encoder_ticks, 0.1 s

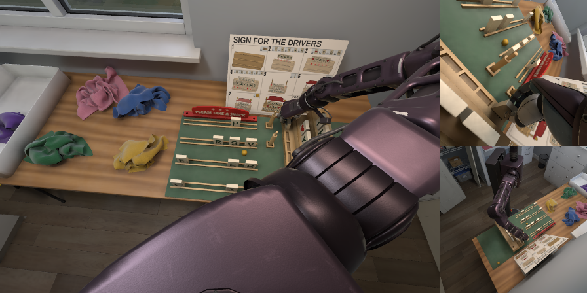R joints -8 99 -46 98 -51 17 92, 294 -473 81, 0 -34 -94, 57 77 -28, 8, tips 12 30 104, 18 51 103, 3 51 103, -8 34 55, -18 33 50. Torso joints 736. Base. Head -32 64. Camera 103 -36 656, 37 -23 -90, -53 -85 0
1958,3172,1522,3162,1468,2244,3093,8,12,30,104,18,51,103,3,51,103,-8,34,55,-18,33,50,736,0,0,2048,1684,2775

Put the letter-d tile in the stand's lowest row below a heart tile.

2074,3141,1418,3089,1667,2323,2887,0,13,38,102,18,47,101,3,47,101,-8,34,55,-17,33,49,736,0,0,2048,1684,2775
